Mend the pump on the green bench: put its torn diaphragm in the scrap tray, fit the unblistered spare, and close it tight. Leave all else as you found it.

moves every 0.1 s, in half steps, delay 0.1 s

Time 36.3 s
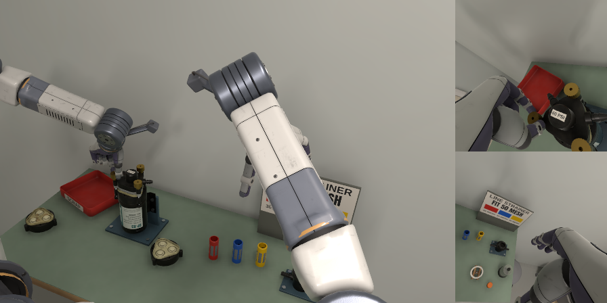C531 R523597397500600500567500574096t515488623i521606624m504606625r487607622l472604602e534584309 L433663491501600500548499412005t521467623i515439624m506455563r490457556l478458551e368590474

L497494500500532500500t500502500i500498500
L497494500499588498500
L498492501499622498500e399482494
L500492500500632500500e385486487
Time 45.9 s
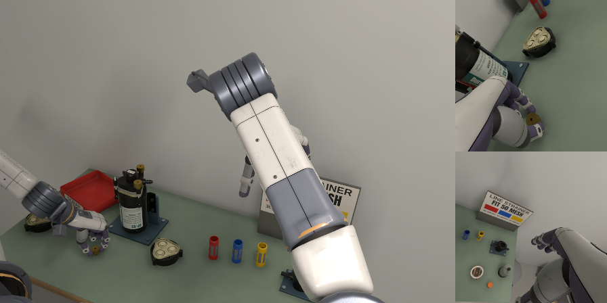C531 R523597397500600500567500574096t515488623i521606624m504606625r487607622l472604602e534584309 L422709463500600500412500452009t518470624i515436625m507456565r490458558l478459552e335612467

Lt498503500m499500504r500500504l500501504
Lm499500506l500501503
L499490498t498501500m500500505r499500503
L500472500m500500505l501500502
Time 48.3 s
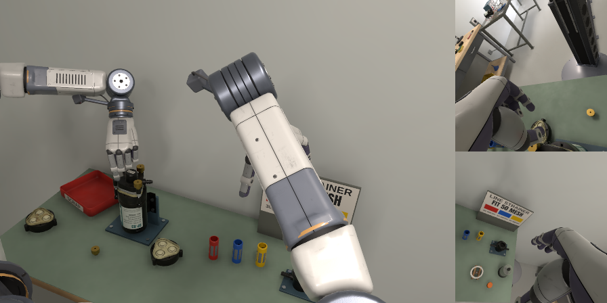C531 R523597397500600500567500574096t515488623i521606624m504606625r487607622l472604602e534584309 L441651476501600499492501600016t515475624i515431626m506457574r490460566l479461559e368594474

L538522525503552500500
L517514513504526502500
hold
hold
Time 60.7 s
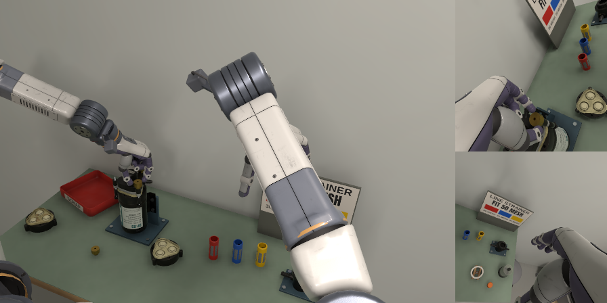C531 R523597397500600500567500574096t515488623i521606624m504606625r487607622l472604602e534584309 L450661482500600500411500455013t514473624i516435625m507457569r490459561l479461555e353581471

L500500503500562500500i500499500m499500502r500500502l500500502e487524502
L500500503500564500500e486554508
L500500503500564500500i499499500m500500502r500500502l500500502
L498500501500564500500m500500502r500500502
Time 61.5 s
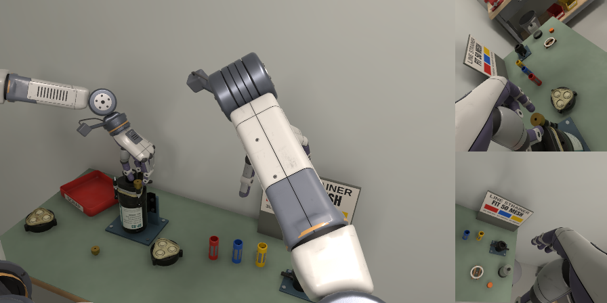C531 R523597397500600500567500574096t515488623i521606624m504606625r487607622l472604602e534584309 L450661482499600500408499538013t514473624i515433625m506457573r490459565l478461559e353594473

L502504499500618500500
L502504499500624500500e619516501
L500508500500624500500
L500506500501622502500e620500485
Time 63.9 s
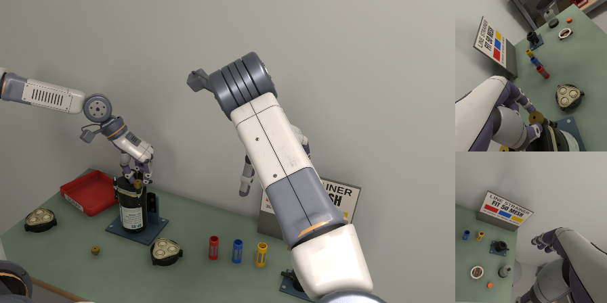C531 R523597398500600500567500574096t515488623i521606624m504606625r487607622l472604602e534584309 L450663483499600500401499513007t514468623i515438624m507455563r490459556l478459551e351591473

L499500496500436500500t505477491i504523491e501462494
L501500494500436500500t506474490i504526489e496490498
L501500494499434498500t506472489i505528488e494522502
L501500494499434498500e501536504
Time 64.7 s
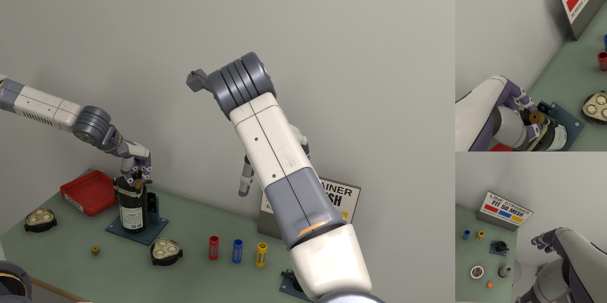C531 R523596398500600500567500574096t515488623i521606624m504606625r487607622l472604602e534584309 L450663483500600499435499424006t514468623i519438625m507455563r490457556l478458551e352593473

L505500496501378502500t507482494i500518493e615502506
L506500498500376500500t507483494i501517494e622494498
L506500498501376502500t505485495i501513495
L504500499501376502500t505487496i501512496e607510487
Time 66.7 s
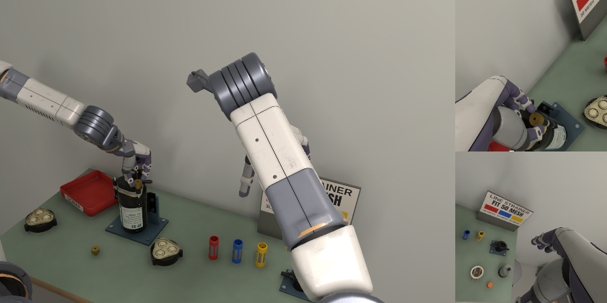C531 R523597397500600500567500574096t515488623i521606624m504606625r487607622l472604602e534584309 L450661482499600500428499431012t516472624i515434625m507456567r490459560l478460554e357583472

L501498502499572498500m499500502r500500502l500500502
L501500502499564498500r500500502
L501500502500562500500m500500502r500500502e491516501
L500500503500564500500m500500502r500500502l501500502e487546507
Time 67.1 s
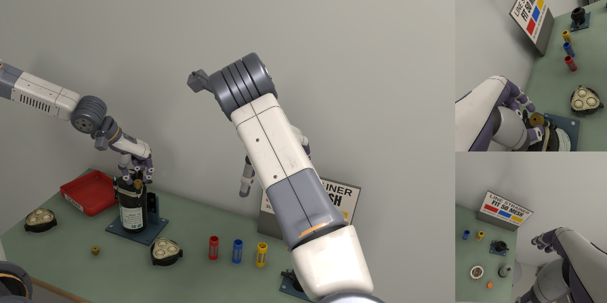C531 R523597397500600500567500574096t515488623i521606624m504606625r487607622l472604602e534584309 L450661482499600500404499474013t515473624i515433625m506456570r490459563l478460556e351582471

L500500503500566500500m500500502r500500502
L498500501500568500500m500500502l500500502
L500500500500574500500m500500502r500501501
L500500497499586498500m500500502r500501501
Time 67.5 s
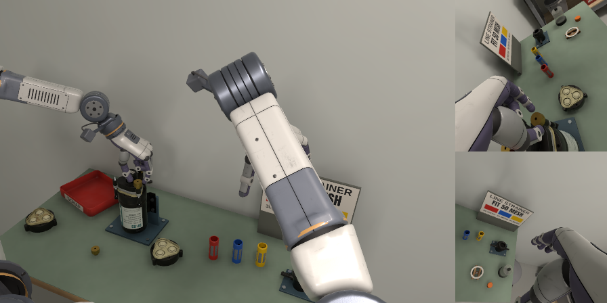C531 R523597397500600500567500574096t515488623i521606624m504606625r487607622l472604602e534584309 L450661482499600500402499517013t515473624i515433625m506456572r490459565l478460559e350590472

L502500499499596498500m500500502l501501501
L502502499499608498500e584530511
L500504500500616500500
L502506499500622500500
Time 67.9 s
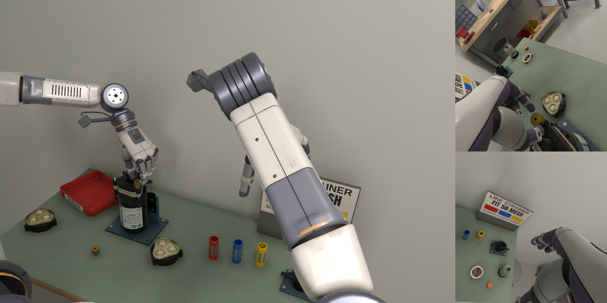C531 R523596397500600500567500574096t515488623i521606624m504606625r487607622l472604602e534584309 L450661482500600500434500575013t515473624i515433625m506457574r490460566l479461560e360598474

L500508500500624500500e623510493
L500508500501624502500e622500484
L500504500503612500500t500496500i500503500e603498482
L500504500501570502500
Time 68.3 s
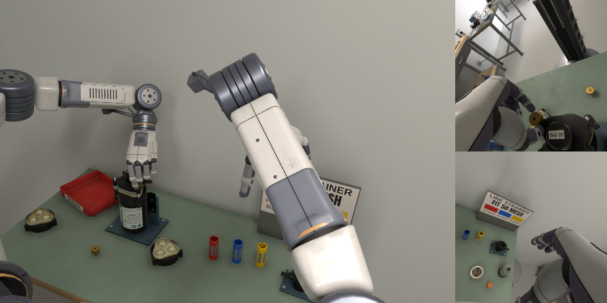C531 R523597397500600500567500574096t515488623i521606624m504606625r487607622l472604602e534584309 L450663482501600500510500600013t515473624i515433625m506457574r490460566l479461560e383600473

Li500504500
Lt500496499i500503499
Lt501484495i502514495m500500498r500499498l500499498
Lt503472489i505525489m500500497r500500497l501500497
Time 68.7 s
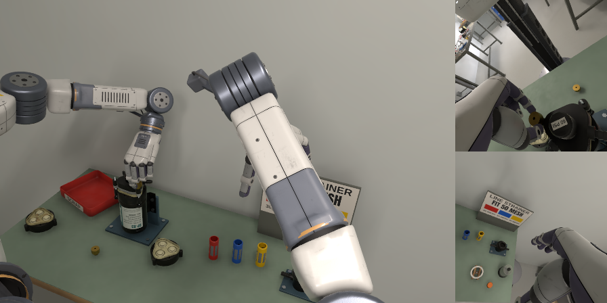C531 R523597397500600500567500574096t515488623i521606624m504606625r487607622l472604602e534584309 L450663482500600499530500595009t515470624i515437625m506457574r490460566l479461560e391601471

Lt504467485i506530485m500500497r500500497l501500497
Lt504466484i506531484m500500497r500500497l501500497
L499500498502470499500t504465484i507532484m500500497r500500497
L499500498502426499500t504467485i506531485m500500497r500500497l500500498e436498517
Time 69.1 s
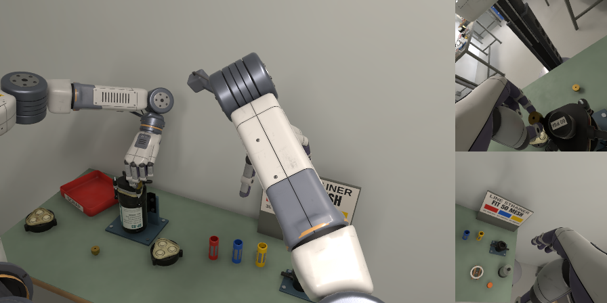C531 R523597397500600500567500574096t515488623i521606624m504606625r487607622l472604602e534585309 L450663482500600500529500596006t516468623i516439624m507456570r490460562l479461556e391601471

L497500500500392500500t504468486i506529486m500500497r500500497l500500498
L498500501500382500500t504471488i505525489m500500497l500500498e388494516
L500500500500378500500t504475490i504522491m500500497r500499497l500499498
L500500500500378500500t505478492i504519493m500500497e384484500
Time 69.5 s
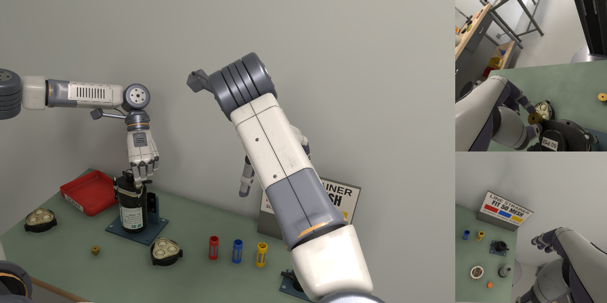C531 R523597397500600500567500574096t515488623i521606624m504606625r487607622l472604602e534584309 L450663482499600501460499592006t514469624i516439624m507456566r490460559l479460553e375600474

L500500500499384498500t504480493i503517494l500499499
L500500500500394497500t504482494i502516494m500499498r500499499l500499499e420468491
L500500500502402499500t505482494e440454489
L500500500502416499500i502517494r500499499l500499499
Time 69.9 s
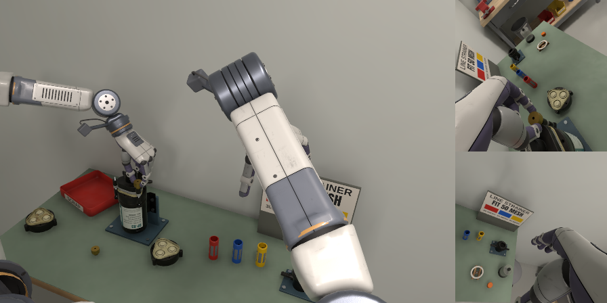C531 R523596397500600500567500574096t515488623i521606624m504606625r487607622l472604602e534584309 L450663482499600500408499539007t514469624i516438625m507456563r490459557l478459551e355597474

L500502500502428499500t505480493i503518493r499499499e479452491
L500502500502436499500t505478492i503520492r499498499
L500500497500438500500e501464494
L500502497500438500500t505476491i504522491r500499500e499494498
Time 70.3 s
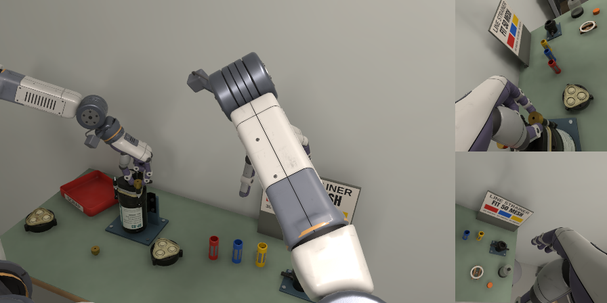C531 R523597397500600500567500574096t515488623i521606624m504606625r487607622l472604602e534584309 L450663482499600500400499491007t515469624i515438624m507455563r490457556l478458551e350587472

L500502497500436500500e497520502
L500500500500434500500e496538505
L500500500501424502500e509552509
L500502500501404502500
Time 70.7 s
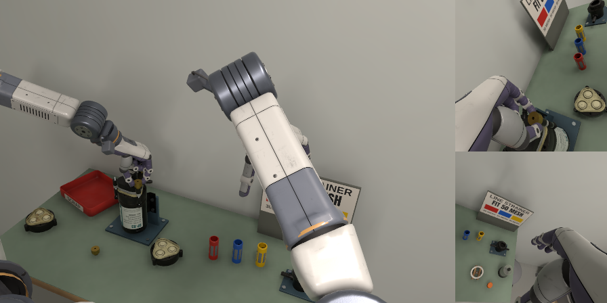C531 R523597398500600500567500574096t515488623i521606624m504606625r487607622l472604602e534584309 L450663482500600499413499450007t515468624i515438624m507455563r490457556l478458551e349589472

L502500499501386502500t505477492i504521492
L502500499503376500500
L502500499501376502500
L503500500501376502500t504479492i502520492e618502499
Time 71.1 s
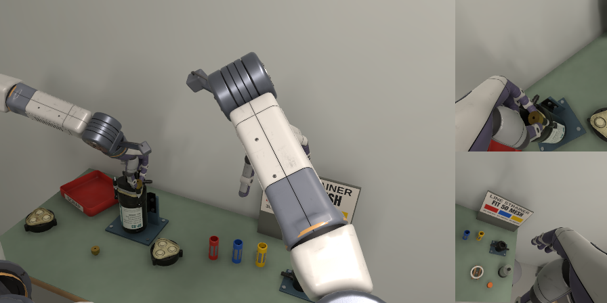C531 R523597397500600500567500574096t515488623i521606624m504606625r487607622l472604602e534584309 L450663482501600499471500404007t515468624i517438625m507455563r490457556l478458551e360595474

L503500500501376502500e617496492
L503500500500378503500e607502487
L500502500500376503500t505480493i503518493e604482480
L500502500500376503500i503518494e601458472
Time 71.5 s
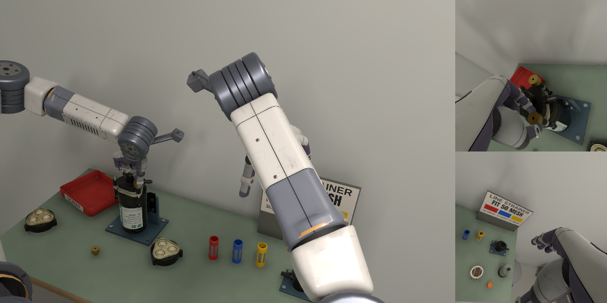C531 R523596397500600500567500574096t515488623i521606624m504606625r487607622l472604602e534584309 L450663482501600499551499414007t515468624i515438624m507455563r490457556l478458551e381596473

L500500500500398503500t503489497i502510497e579456473
L501498502500442503500t499499500i500501500
L501498502498502501500t499502500i500498500
L498496501498562501500t500502500e474472504
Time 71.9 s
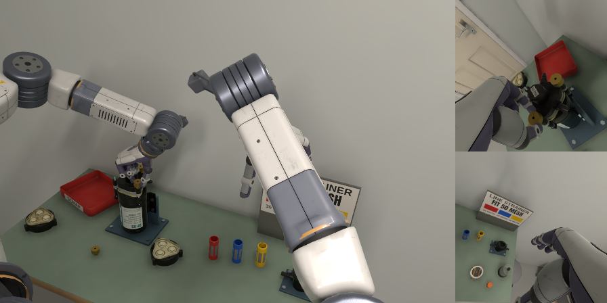C531 R523597397500600500567500574096t515488623i521606624m504606625r487607622l472604602e534584309 L450663482500600501589500454009t514470624i516437625m507455563r490457556l478458551e395589469

L498492501500604500500
L499490498500620500500
L500492497500622500500i500501500e413472513
L500494500500622500500e402478511
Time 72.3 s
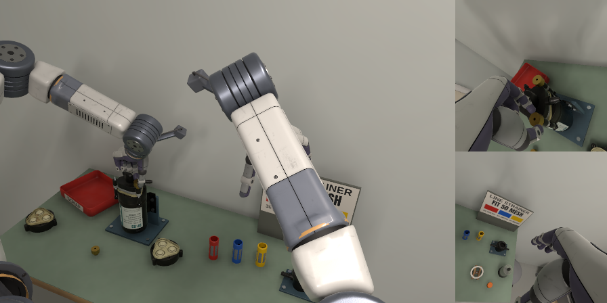C531 R523597397500600500567500574096t515488623i521606624m504606625r487607622l472604602e534584309 L450662482500600500541500409011t515472624i516436625m507455563r490457556l478458551e386584471

L500496500500622500500
L500500500500620500500t500501500m500500501r500501501l500500501e386502506
L500500500500618500500i500499500m500500502r500501502
L500500500499616498500m500501503l501501502e407504493
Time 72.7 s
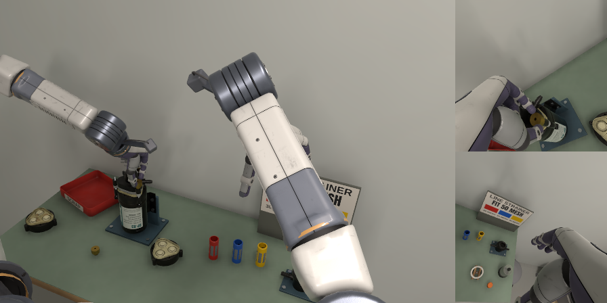C531 R523597397500600500567500574096t515488623i521606624m504606625r487607622l472604602e534584309 L450661482499600500460500408011t515472624i516436625m507455563r490457557l478458551e367581473

L500500500499608498500t500501500m500500502r500500502l500500501e431494490
L500500503499590498500m500500502l500500501
L500500503499572498500r500501501l500501501e483484493
L500500503499562498500m500500502r500501501l500501501e486504498
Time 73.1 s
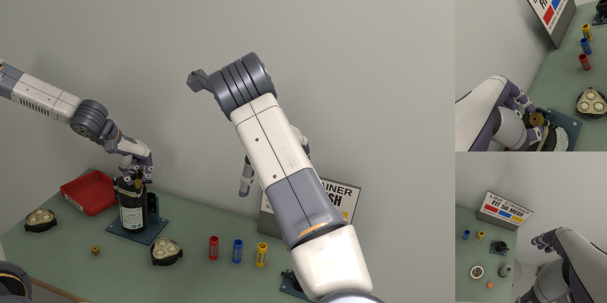C531 R523597397500600500567500574096t515488623i521606624m504606625r487607622l472604602e534584309 L450661482499600500411499455012t515473624i516435625m507456566r490458559l478458553e353581471

L502498503500560500500l501501501e484534504
L501500502500562500500m500500502r500500502l501501502e481560508
L498500501500566500500i499499500m500501504l501501504e489566508
L498502501500568500500m499501505r500500502
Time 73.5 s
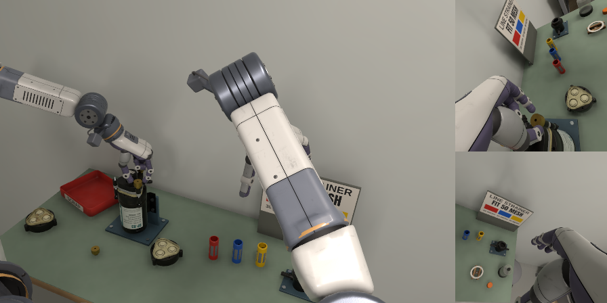C531 R523597397500600500567500574096t515488623i521606624m504606625r487607622l472604602e534584309 L450661482499600500400499494012t515473624i516435625m507456568r490459560l478460555e350586472

L500500500500574500500m499500505r500500502l500500503
L502500499499586498500m500500502r500500502
L502500499499598498500m500499502r500500502l500500502
L502502499500610500500r500500502e584530511
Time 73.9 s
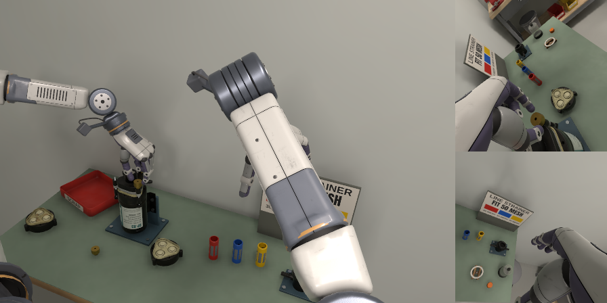C531 R523597397500600500567500574096t515488623i521606624m504606625r487607622l472604602e534585309 L450661482499600500411499545013t515473624i515433625m506457573r490459563l478461558e353595473

L500504500500618500500m500500501
L500506500500622500500r500501501l501500500e619512501
L500508500500622500500r500501501
L502506499501622502500e622498484
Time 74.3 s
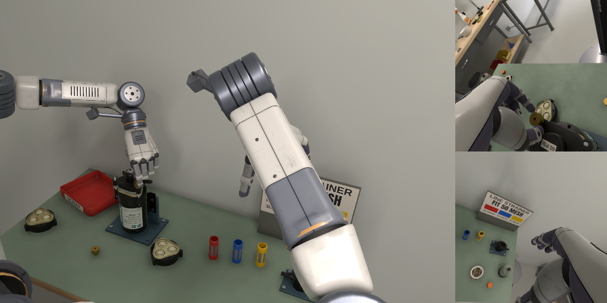C531 R523597397500600500567500574096t515488623i521606624m504606625r487607622l472604602e534584309 L450662482500600500469500595013t515473624i515433625m506457574r490459565l479461559e371601475

L500506500501612502500t500496500i500504500
L500504500501572502500
Lt500501500
Lt501492498i501507498m500500499l500500499
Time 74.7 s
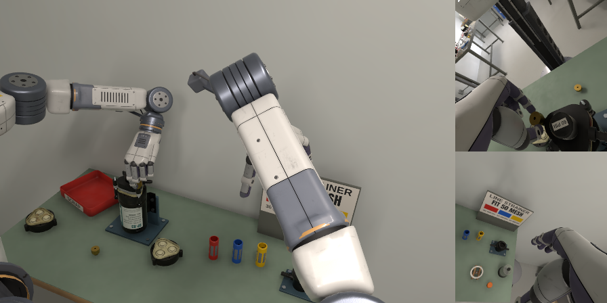C531 R523597397500600500567500574096t515488623i521606624m504606625r487607622l472604602e534584309 L451663482501600499530501595010t515471624i515436625m506457574r490460565l479461559e390601472

Lt502481494i503517494m500500497r500500497l500500497
Lt502484495i502513495
Lt502483495i502514495m500500497r500500497l501500497
Lm500500497r500500497l501499498
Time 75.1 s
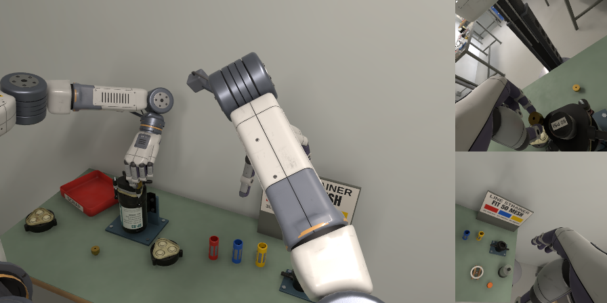C531 R523597397500600500567500574096t515488623i521606624m504606625r487607622l472604602e534584309 L450663482500600500530500595007t514470624i516438624m507457571r490460563l479461557e390601471

L498500501502470499500i503515495m500500497l501499498
L498500501502426499500t503483495m500500497r500500497l500500498e436500517
L498500501500392500500m500500497l500500498
L498500501500378500500t504480493i502518493m500500497r500499497l500500498e386494516
